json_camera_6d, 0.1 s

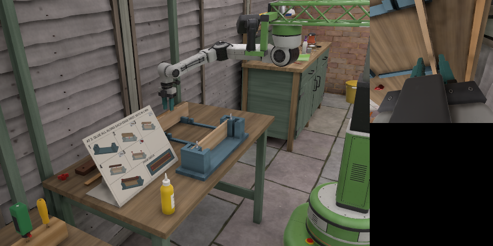R -95 -89 1909, 5 92 40, -85 -18 50, 34. Base. Camera 800, -4 -92 -39
{"arm": {"position": [-0.095, -0.089, 1.909], "rotation": [-0.532, 0.360, -0.766, -0.846, -0.177, 0.503], "gripper": 0.034}, "base": [0.000, 0.000, 0.000]}

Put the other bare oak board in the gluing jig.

{"arm": {"position": [-0.092, -0.061, 1.923], "rotation": [-0.532, 0.360, -0.767, -0.846, -0.180, 0.502], "gripper": 0.032}, "base": [0.000, 0.000, 0.000]}
